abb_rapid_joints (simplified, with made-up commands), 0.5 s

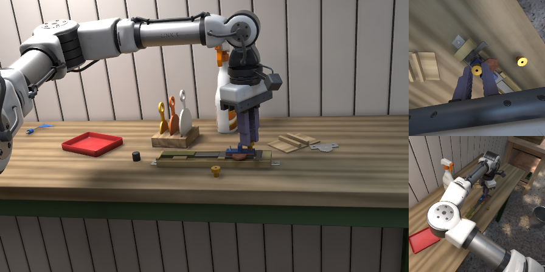R joints -67 100 89 99 -100 -90 -146, 735 153 59, 0 0 -100, -91 -41 0, 17. Torso joints 528. Base. Camera 342 -650 401, 32 88 -35, 92 -37 -9
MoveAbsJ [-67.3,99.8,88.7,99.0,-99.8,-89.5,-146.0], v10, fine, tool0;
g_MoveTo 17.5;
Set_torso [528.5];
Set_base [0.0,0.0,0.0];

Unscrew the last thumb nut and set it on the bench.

MoveAbsJ [-67.3,100.3,89.3,99.1,-100.1,-88.9,-163.6], v10, fine, tool0;
g_MoveTo 32.5;
Set_torso [529.4];
Set_base [-0.2,0.1,0.0];
